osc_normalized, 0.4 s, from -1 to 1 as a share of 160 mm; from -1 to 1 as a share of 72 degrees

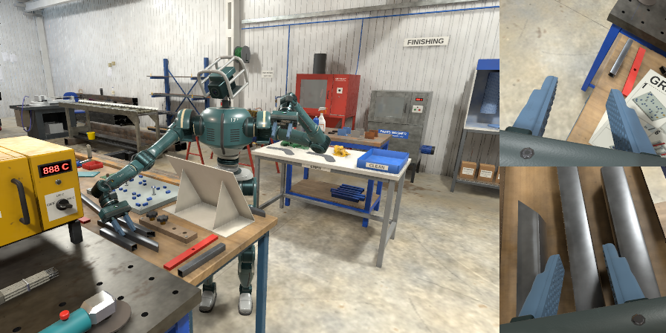R 650 -303 25, 35 63 -69, 87 -49 0, 40. L 473 290 395, 77 -17 -62, -20 -98 2, 49. Base. Camera 1700 243 619, -96 -6 -28, -7 100 2

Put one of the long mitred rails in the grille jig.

[0.001, -0.005, -0.002, 0.007, 0.001, 0.000, 1.00, 0.000, 0.000, 0.000, 0.000, 0.000, 0.000, 0.10, 0.000, 0.000, 0.000]
